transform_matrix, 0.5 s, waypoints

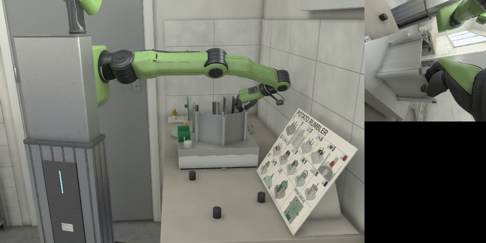R 324 -603 975, 61 27 -75, -28 95 12, 0, tips 14 40 123, 23 52 125, 6 53 125, -10 43 55. Base. Camera -1105 -669 1360, 93 22 -30, 23 -97 -2
matrix: -0.745 -0.276 0.608 0.324 -0.135 0.954 0.267 -0.603 -0.653 0.117 -0.748 0.975; gripper: 0.000; thumb: 0.014 0.040 0.123; index: 0.023 0.052 0.125; middle: 0.006 0.053 0.125; ring: -0.010 0.043 0.055
base: 0.000 0.000 0.000

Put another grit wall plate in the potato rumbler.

matrix: -0.745 -0.277 0.607 0.324 -0.135 0.953 0.270 -0.603 -0.654 0.119 -0.747 0.970; thumb: 0.023 0.088 0.088; index: 0.016 0.025 0.109; middle: 0.003 0.024 0.103; ring: -0.010 0.042 0.056
